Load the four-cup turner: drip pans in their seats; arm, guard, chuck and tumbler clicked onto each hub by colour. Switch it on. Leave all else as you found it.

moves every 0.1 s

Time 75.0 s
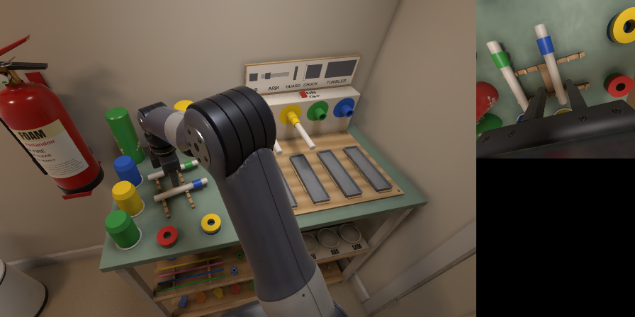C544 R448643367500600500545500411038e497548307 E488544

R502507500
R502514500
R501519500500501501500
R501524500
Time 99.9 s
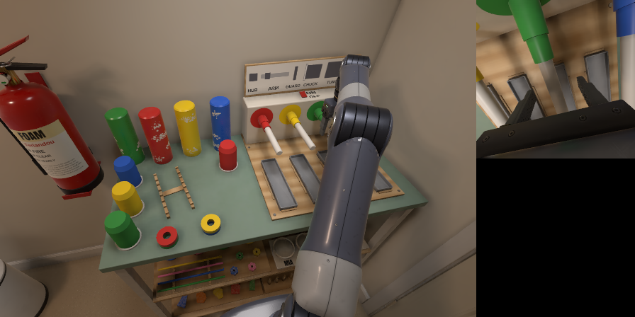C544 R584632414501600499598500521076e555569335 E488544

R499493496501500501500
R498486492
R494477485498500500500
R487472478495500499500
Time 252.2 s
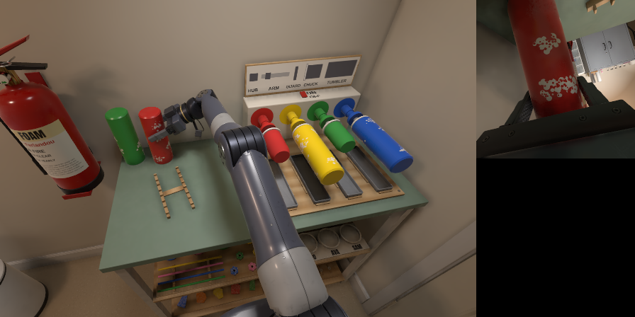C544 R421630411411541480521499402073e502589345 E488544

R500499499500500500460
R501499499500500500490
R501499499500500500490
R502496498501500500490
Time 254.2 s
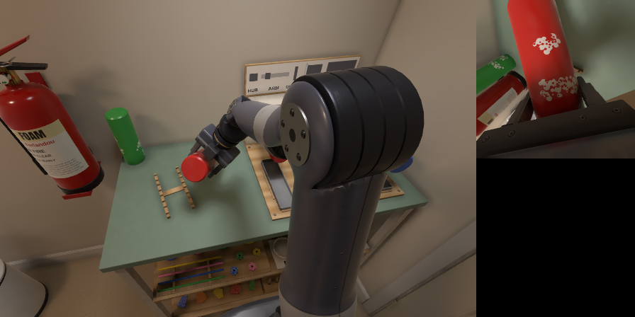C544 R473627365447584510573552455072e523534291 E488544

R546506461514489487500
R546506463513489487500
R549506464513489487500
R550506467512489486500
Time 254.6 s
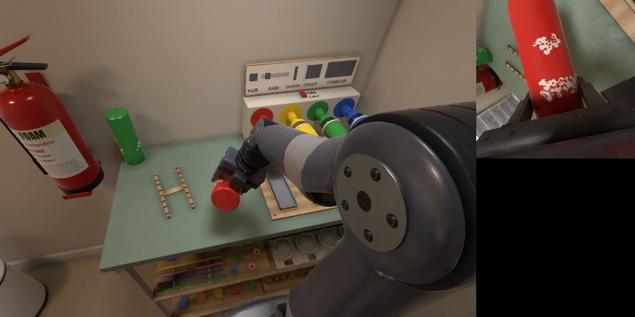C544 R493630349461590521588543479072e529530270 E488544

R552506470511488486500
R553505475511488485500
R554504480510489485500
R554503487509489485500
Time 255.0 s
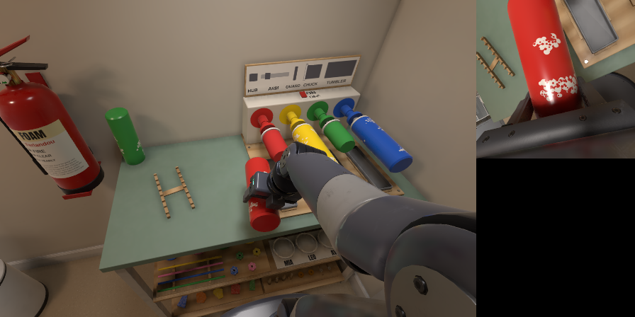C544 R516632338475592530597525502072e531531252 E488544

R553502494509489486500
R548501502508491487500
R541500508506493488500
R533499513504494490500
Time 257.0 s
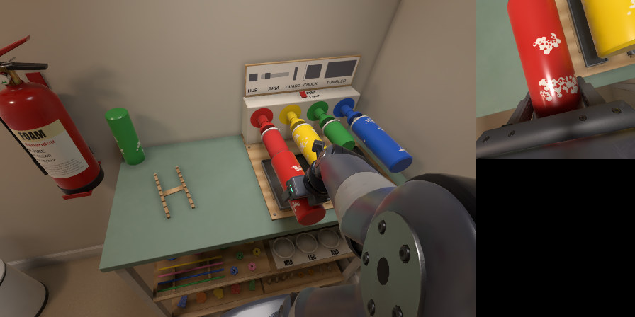C544 R540633345492592539598500521072e528531255 E488544

R499499505
R499500505
R499500506
R498499508
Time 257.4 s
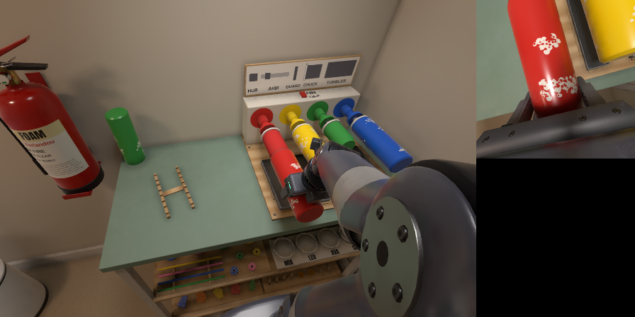C544 R540633347492592539598500521072e529530258 E488544

R498499511
R497499513
R497499515501500501500
R496499521
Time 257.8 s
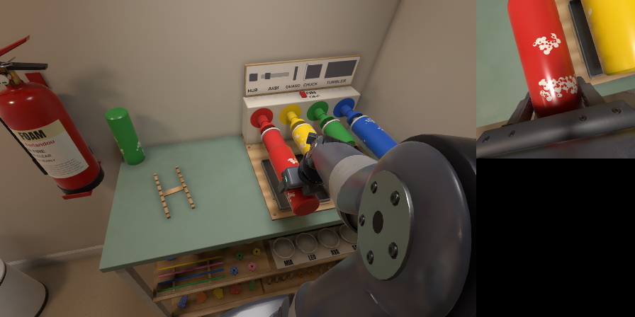C544 R539633353492591540598500521072e530530263 E488544

R495499526
R494499529
R493499529
R494499526
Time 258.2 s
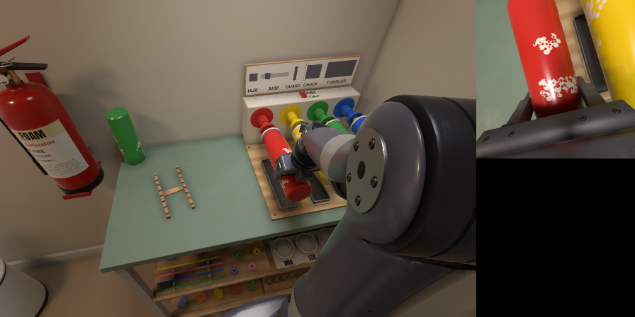C544 R536633364491591540598500521072e532531273 E488544

R495499523
R496498518
R497498513
R498498509
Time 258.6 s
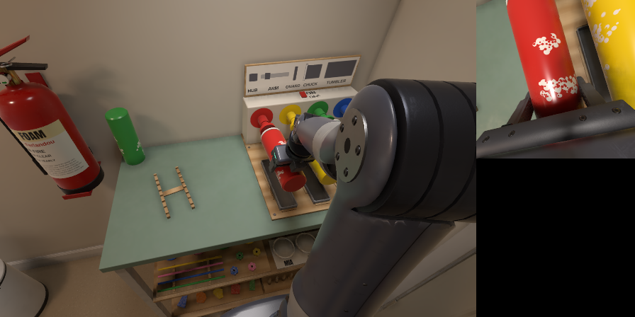C544 R534633372491592539598500521072e532531280 E488544

R498499511
R498499511
hold
hold
R499499506
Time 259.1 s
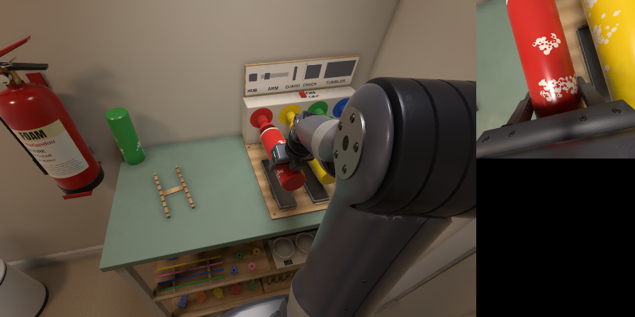C544 R534633373491592539598500521072e532532282 E488544

R500499503
R500499500
R500499499
R500499499
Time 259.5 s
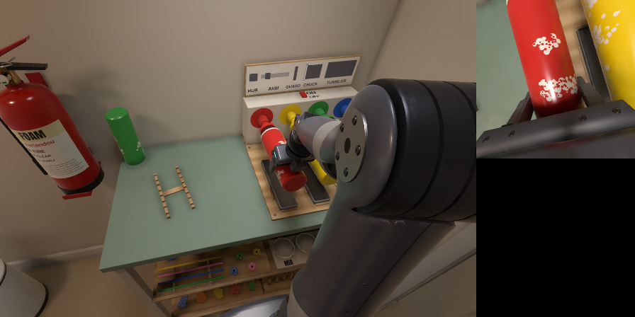C544 R534633372491592539598500521072e532531280 E488544

hold
hold
R500500499501500500516
hold
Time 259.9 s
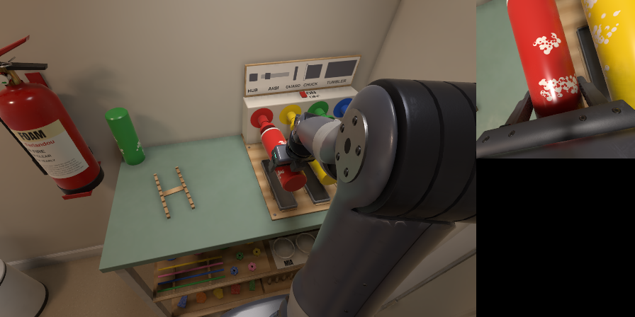C544 R534633372491592539598500521081e532531280 E488544

hold
hold
R501496499
R501491497
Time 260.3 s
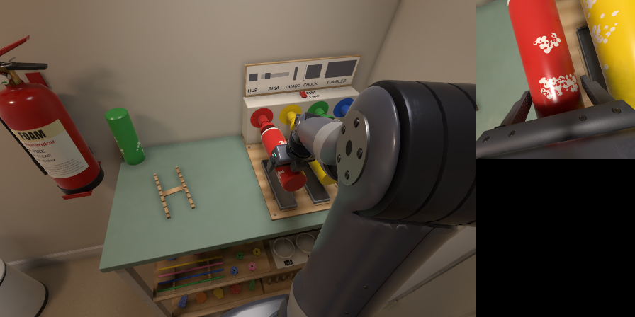C544 R534632372491591540598500521088e532531279 E488544

R501481495499502502500
R500470495498504504500
R494462499497507509500
R483459506495512515500
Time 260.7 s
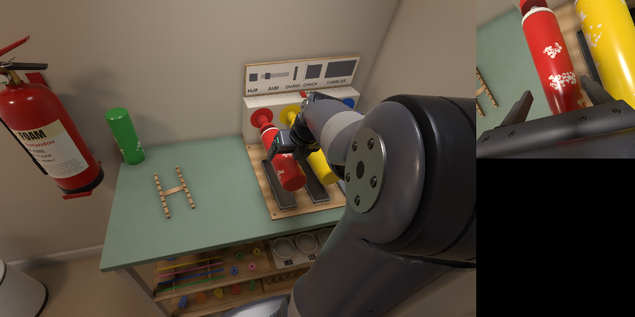C544 R533619371486591538599510512088e531530273 E488544

R472463512493516519500
R464473515491517520500
R458483516490517520500
R453489517490516520500
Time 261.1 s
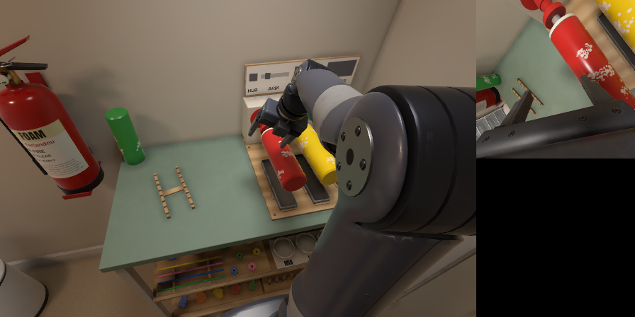C544 R516608377468590531591538484088e531531277 E488544

R450494516489516520500
R448497516488516520500
R447500516487516519500
R446502516486515518500
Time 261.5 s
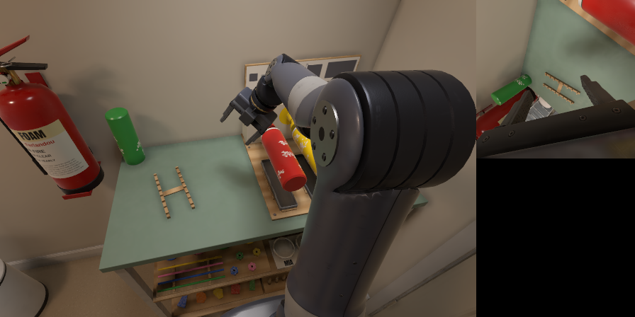C544 R494607384451584524571555455088e529533288 E488544

R444504516486515518500
R443506517485514518500
R444507517484514518500
R444508516483513517500
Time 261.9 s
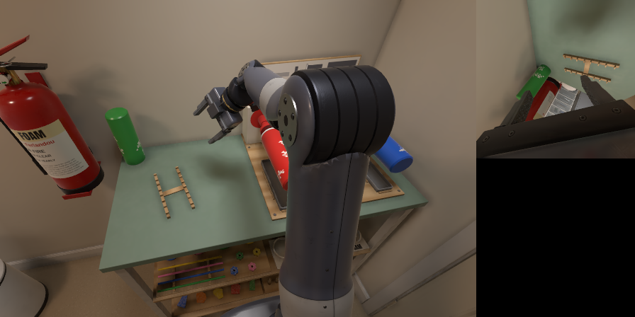C544 R469610391435574517544555429088e524538301 E488544

R444508516483513516500
R443509517482512516500
R444509518482512516500
R445510519481511516500
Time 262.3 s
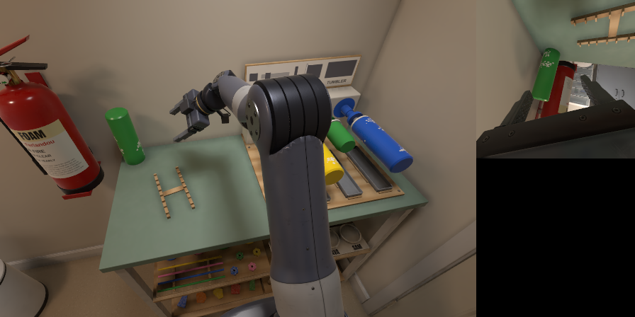C544 R444614399422562511519540410088e516546315 E488544

R445510519481510515500
R446510519481509514500
R450509517482508513500
R457508516483507512500
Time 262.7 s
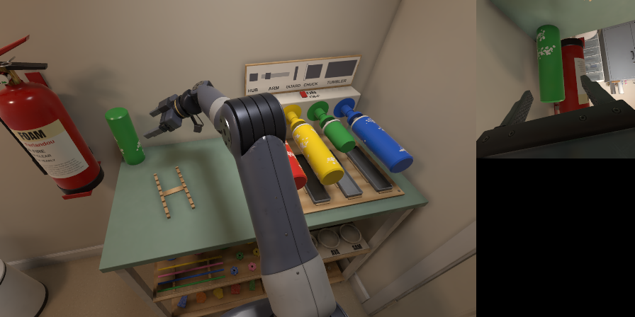C544 R422618406413548505502514401088e505560328 E488544

R467506513487506510500
R475505510491504507500
R483503507494502504500
R491503504497501502500
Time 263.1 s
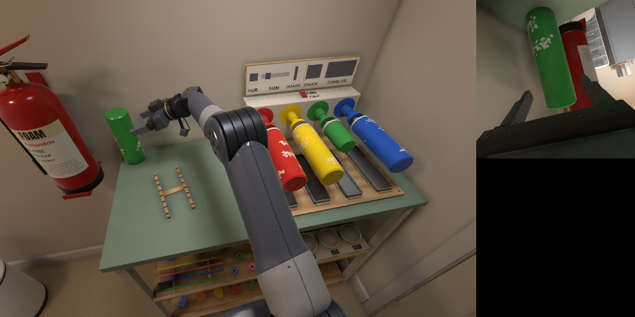C544 R411620410409542503496500400088e499571334 E488544

R497501501
R500499499500501501500
hold
hold
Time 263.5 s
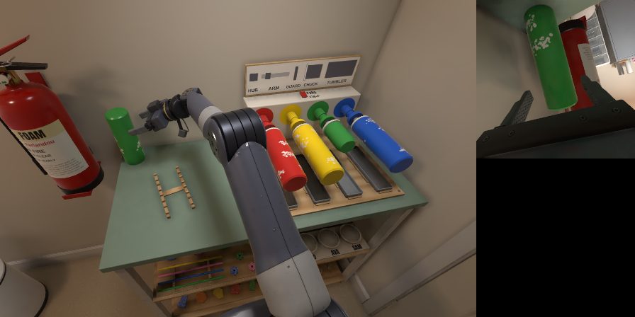C544 R411621410409541504495500400088e499572334 E488544

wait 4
R502498499
hold
R501499499
hold
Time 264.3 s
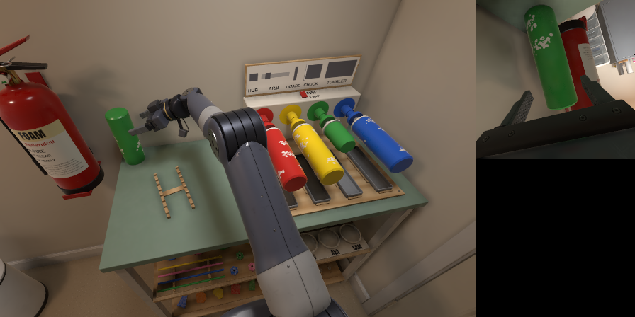C544 R411620410409541504495500400088e499572334 E488544

hold
R497501499
R493504500
R485508500
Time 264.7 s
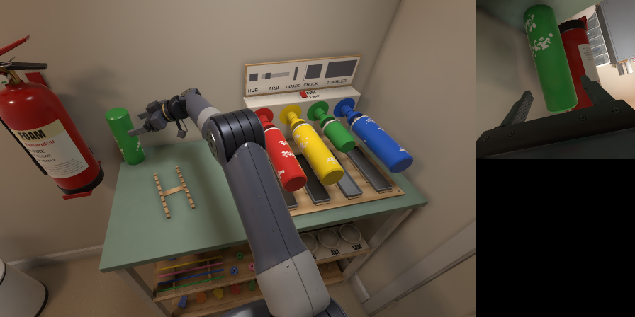C544 R409622410409541504495500400088e498573335 E488544

R479511501500500499500
R475513501
R474513500
R478511500
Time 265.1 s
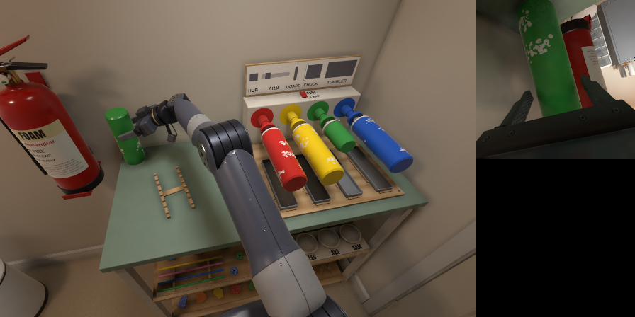C544 R399627411409542504495500400088e492581337 E488544

R483508500
R490505500
R496501500
hold
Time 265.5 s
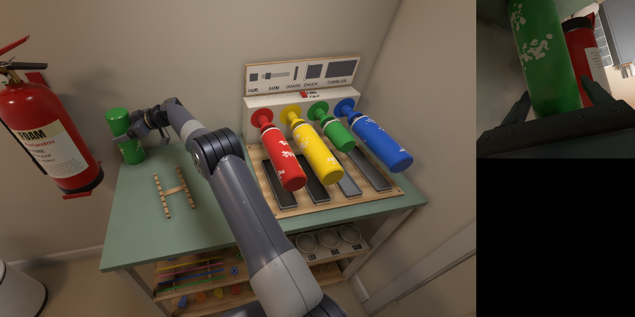C544 R393630411409542504495500400088e489586338 E488544

R501499499
hold
hold
R501498499500500500460
R501499499500500500460
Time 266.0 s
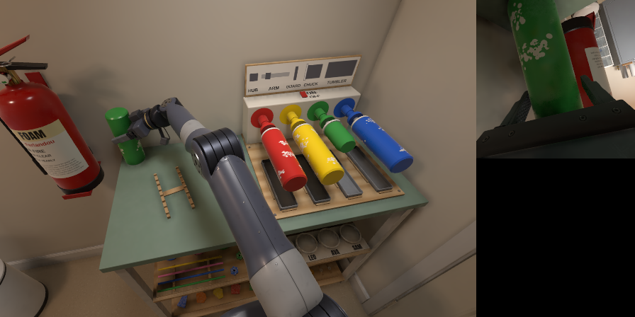C544 R393630411409542504495500400086e489586337 E488544

R501499499500500500460
R501499499500500501460
R501499499500500500490
R501499499500500500490
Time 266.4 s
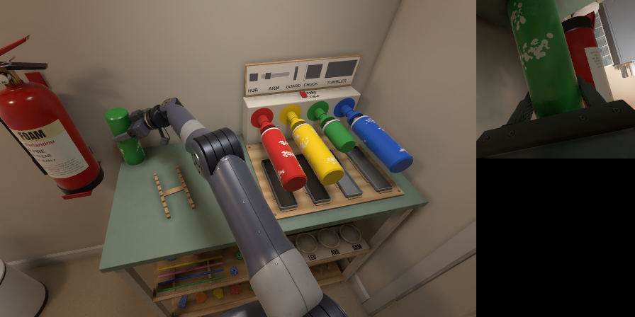C544 R393630411409542504495500400073e489586337 E488544

R502498499500499500490
R504495497
R507491494502499499500
R515484489506499497500
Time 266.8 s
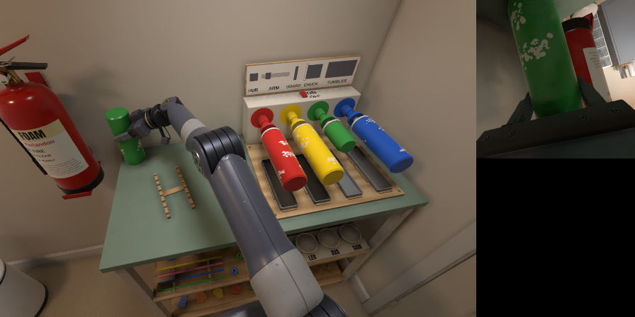C544 R395629410409542503496501400072e489584337 E488544

R524481486509498495500
R538477482513496493500
R549476478515494490500
R555476477516493489500
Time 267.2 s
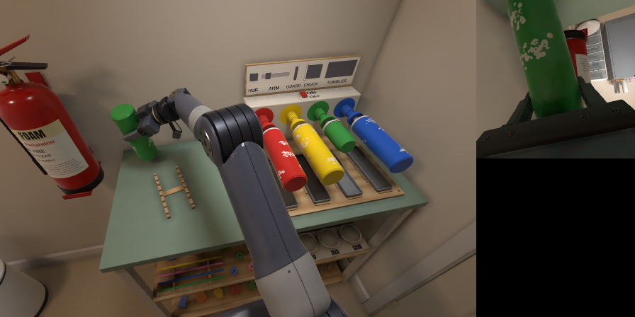C544 R409620403414550507503519402072e498564327 E488544

R556477477516493489500
R558479477515492489500
R559479477515492489500
R560481478514492489500
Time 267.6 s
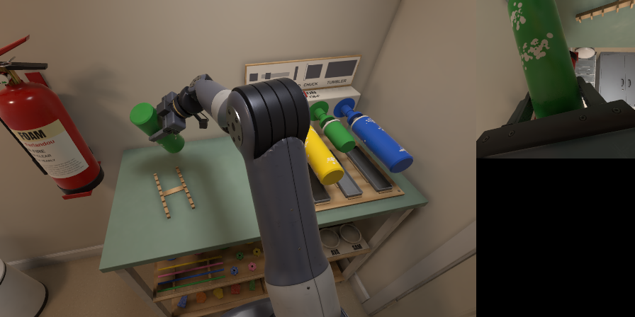C544 R431613394421560511516537409072e511546313 E488544

R560482478514492489500
R562482478514492489500
R562483478513491489500
R562484478512491489500
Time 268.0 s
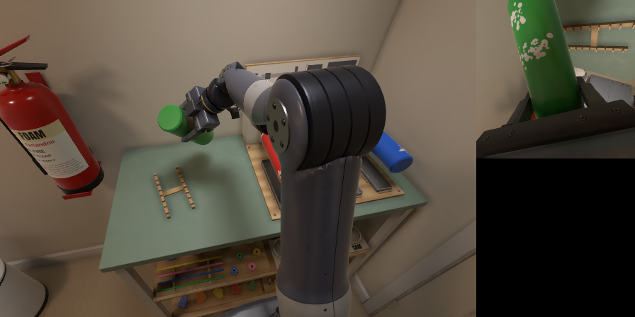C544 R459604384430570516535553423072e522536297 E488544

R562486478511491488500
R562487479511492488500
R564488480511491489500
R563490480510491489500
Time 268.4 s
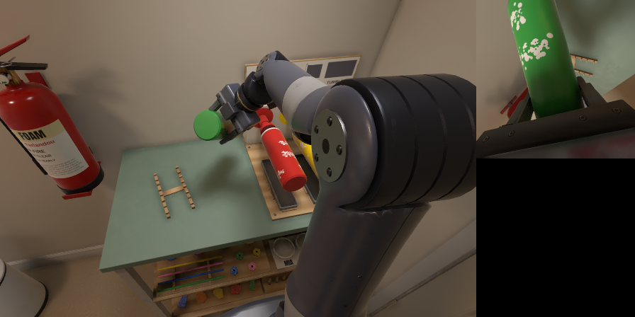C544 R486599375440577520554558439072e529532281 E488544

R563491480510491489500
R564493480510491488500
R565495481509490488500
R565497482508490488500
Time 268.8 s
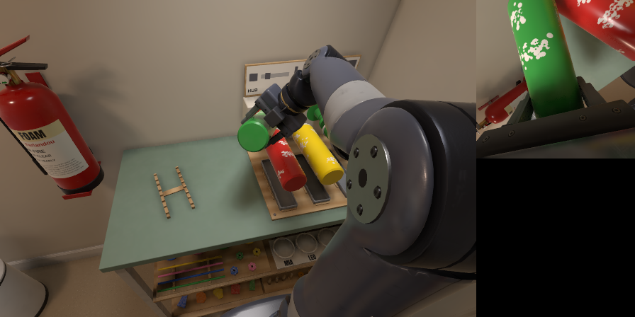C544 R513596366450583525570556456072e531530270 E488544

R564500483508490488500
R563502484508490488500
R563505485508491488500
R563508486508490487500
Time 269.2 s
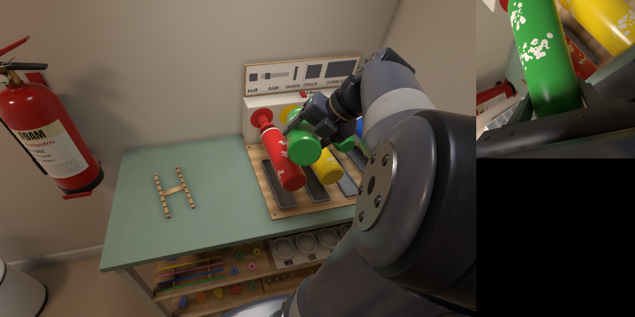C544 R536597360458587528583549472072e531530266 E488544

R561511487507490487500
R561515489507490487500
R561519490506490487500
R560524492506489486500
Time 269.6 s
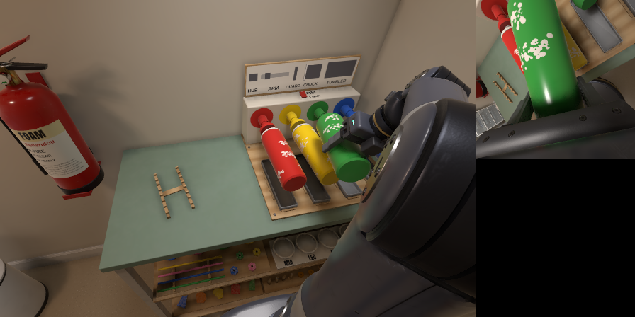C544 R565604354471590533594533493072e533530269 E488544

R557529495506489486500
R553535498506489486500
R549539501505489486500
R539538504504491488500
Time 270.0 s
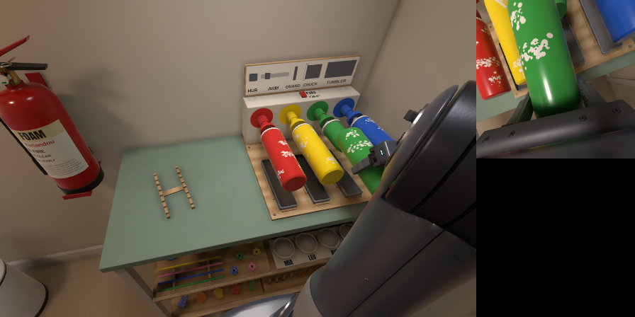C544 R585617353481591537598516509072e542532276 E488544

R530535507503492490500
R520529508503494492500
R513522508502496494500
R507513507501498496500
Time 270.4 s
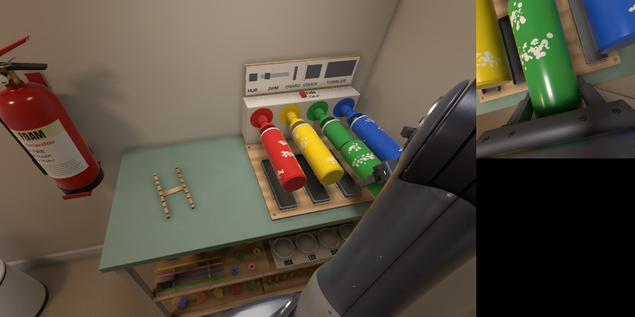C544 R596632356490591539598502521072e549534283 E488544

R503506505
hold
hold
R500499500
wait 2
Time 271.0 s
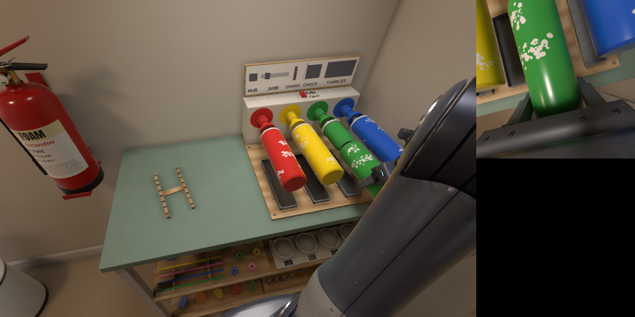C544 R597634357491591540598500522072e551535284 E488544

hold
R499499500
R498500500
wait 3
R499498501501500500500
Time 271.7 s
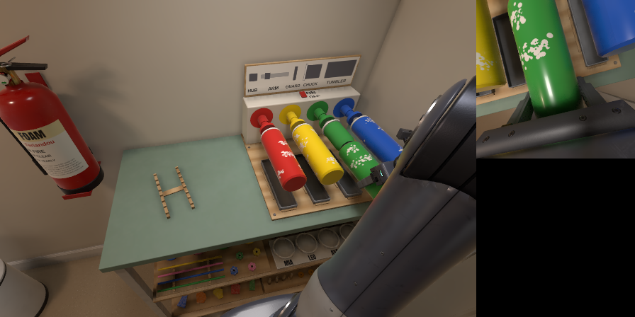C544 R596634357491591540598500522072e550535284 E488544

R499497503501501500500
R499497504501501500500
R498498505
R498499505
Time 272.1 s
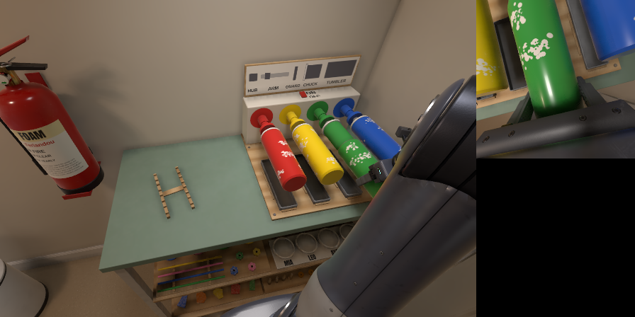C544 R596633359491591541598500521072e550535284 E488544

R498499506
R498499507
R498499510
R497499513
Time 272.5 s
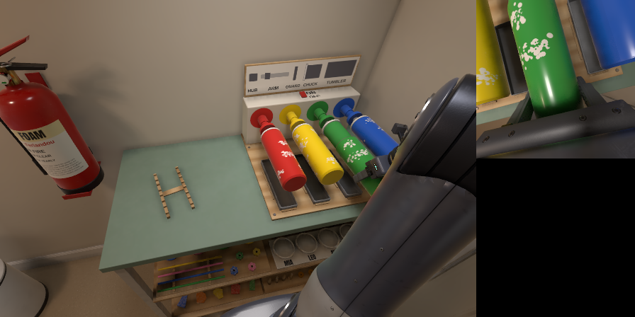C544 R595633362491591541598500521072e551535286 E488544

R496499516
R495499520
R494499525
R494499529
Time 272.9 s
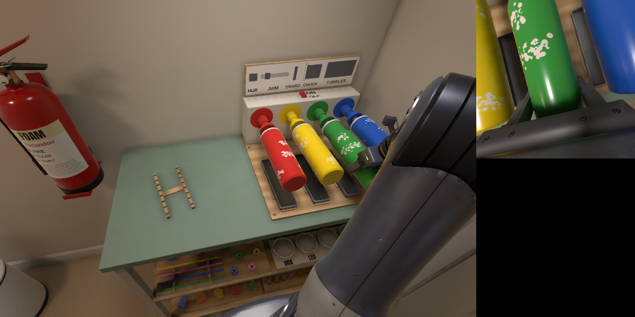C544 R593633373491591540598500521072e552537291 E488544

R494499529
R494498527
R494498523
R495499517
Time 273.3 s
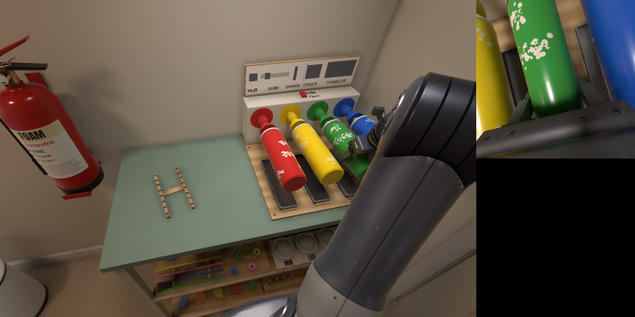C544 R590633384491591540598500521072e553540298 E488544

R497498513
R498498510
R498499511
R498499511
